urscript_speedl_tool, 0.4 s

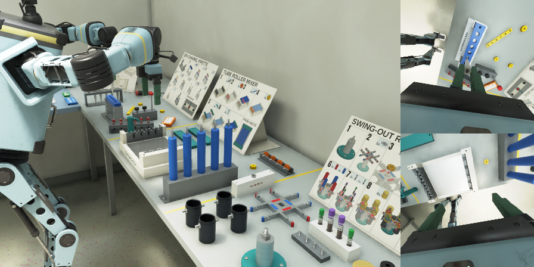R -174 413 1353, 0 100 0, 45 0 -89, 110. L -434 485 1903, -1 100 0, 81 0 59, 16. Base. Camera 1508, 0 38 93, 100 0 0

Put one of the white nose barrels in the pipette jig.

speedl(in_tool([0.000, 0.002, 0.003, 0.00, 0.00, 0.00]), a=5) # right
rq_move(0) # right
speedl(in_tool([-0.067, 0.001, 0.039, 0.00, 0.01, 0.31]), a=5) # left
rq_move(255) # left
set_base([0.000, 0.000, 0.000])
